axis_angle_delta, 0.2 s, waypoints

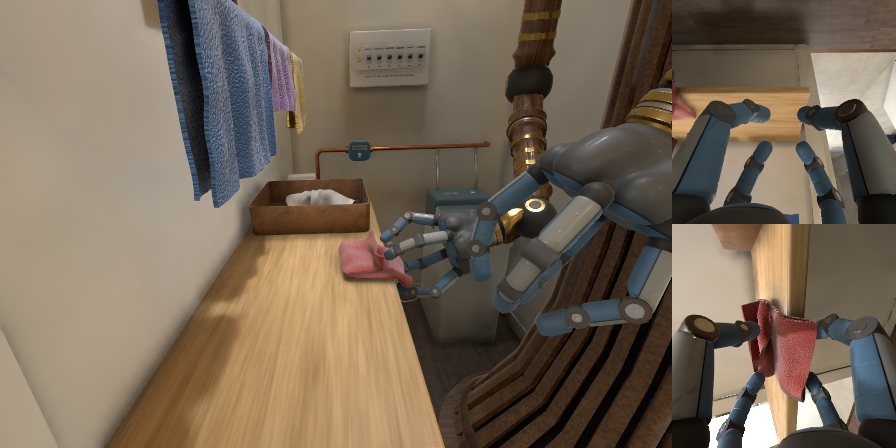R 431 2 868, 95 0 -31, -22 71 -67, 89, tips 0 -55 178, 54 0 178, 0 54 178, -54 0 178. L 358 330 1003, 53 0 -85, -60 70 -37, 55, tips 0 38 179, 38 0 179, 0 -38 179, -38 0 179. Base. Camera 534 632 1202, 3 -93 -36, -100 -2 -3

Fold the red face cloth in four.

right position: -0.3 0.0 0.2; gripper: 8.6; thumb: 0.0 0.2 0.1; index: -0.2 0.0 0.1; middle: 0.0 -0.2 0.1; ring: 0.2 0.0 0.1
left position: 0.0 0.0 0.0; gripper: 5.6; thumb: 0.0 -0.1 0.0; index: 0.0 0.0 0.0; middle: 0.0 0.0 0.0; ring: 0.0 0.0 0.0
base: 0.0 0.0 0.0
